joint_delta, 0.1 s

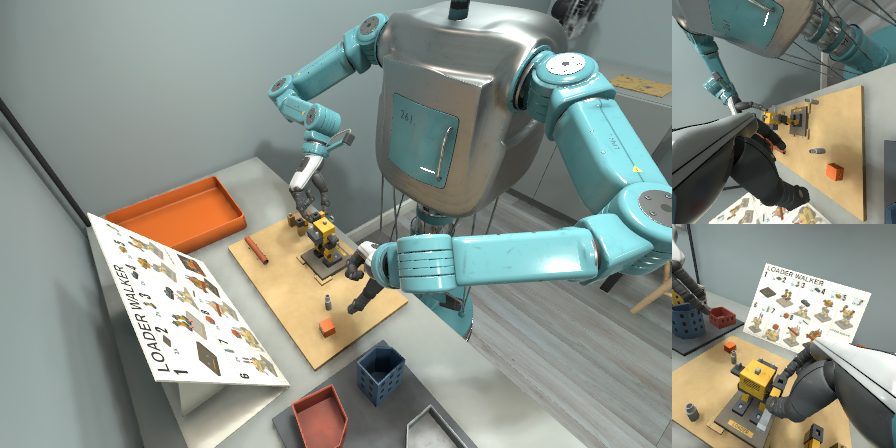R joints 58 41 -74 130 26 -71 94, 423 -41 942, 0 45 -89, 100 2 1, 16, tips 15 26 124, 15 68 125, 7 45 63. L joints 75 53 -73 90 118 -66 -109, 509 199 971, 42 -27 -87, 56 83 1, 42, tips 15 -7 124, 15 -85 125, 7 -43 74. Torso joints 324. Base. Camera 736 489 1465, -42 -61 -67, -80 60 -4

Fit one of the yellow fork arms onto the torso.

R494500497495492506499485t501514496i503487496m500500500 L500500500500500500500501t500500500i500500500m500500500 B500500500
